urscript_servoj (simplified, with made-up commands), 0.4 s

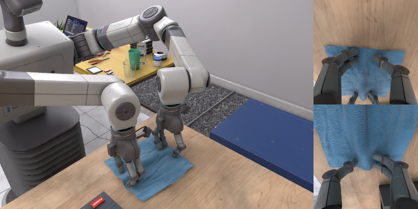R joints 135 12 -113 86 118 -76 73, 656 -2 17, 0 0 -100, 99 -12 0, 35, tips 0 -27 145, 12 25 146, -12 25 146. L joints 134 29 -123 74 -63 79 29, 675 156 17, 0 0 -100, 99 -11 0, 35, tips 0 27 145, 12 -26 146, -12 -25 146. Torso joints 121. Camera 1039 -310 563, -56 63 -54, 75 67 1
right: servoj([2.3517, 0.2018, -1.9777, 1.5075, 2.0660, -1.3259, 1.2710])
right: rq_move(184)
right: set_thumb([0.000, -0.027, 0.145])
right: set_index([0.012, 0.025, 0.146])
right: set_middle([-0.012, 0.025, 0.146])
left: servoj([2.3402, 0.5121, -2.1397, 1.2987, -1.0912, 1.3875, 0.5122])
left: rq_move(183)
left: set_thumb([0.000, 0.027, 0.145])
left: set_index([0.012, -0.026, 0.146])
left: set_middle([-0.012, -0.025, 0.146])
set_torso([0.121])

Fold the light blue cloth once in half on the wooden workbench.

right: servoj([2.3488, 0.2016, -1.9799, 1.5086, 2.0651, -1.3233, 1.2711])
right: rq_move(211)
right: set_thumb([0.000, -0.019, 0.145])
right: set_index([0.012, 0.018, 0.146])
right: set_middle([-0.012, 0.019, 0.146])
left: servoj([2.3406, 0.5136, -2.1400, 1.3019, -1.0939, 1.3830, 0.5133])
left: rq_move(207)
left: set_thumb([0.000, 0.020, 0.146])
left: set_index([0.012, -0.020, 0.147])
left: set_middle([-0.012, -0.019, 0.147])
